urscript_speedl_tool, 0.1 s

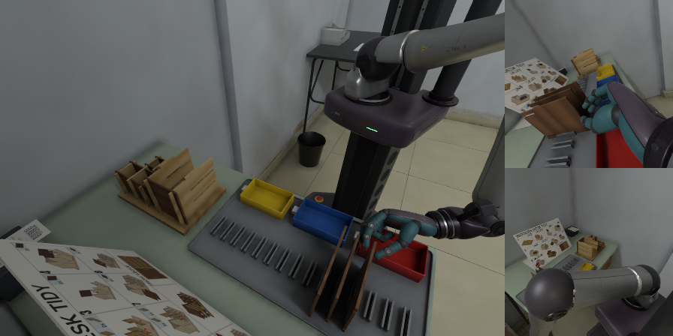R 236 491 288, -74 40 -54, -63 -15 76, 14, tips 15 32 125, 23 61 125, 6 61 125, -10 40 66, -21 39 59. Base. Camera 558, -3 66 75, 100 5 0

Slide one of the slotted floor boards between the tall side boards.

speedl(in_tool([0.032, -0.015, 0.062, 0.00, 0.00, 0.00]), a=5)
rq_move(219)
set_thumb([0.000, 0.000, 0.000])
set_index([0.000, 0.000, 0.000])
set_middle([0.000, 0.000, 0.000])
set_ring([0.000, 0.000, 0.000])
set_little([0.000, 0.000, 0.000])
set_base([0.000, 0.000, 0.00])
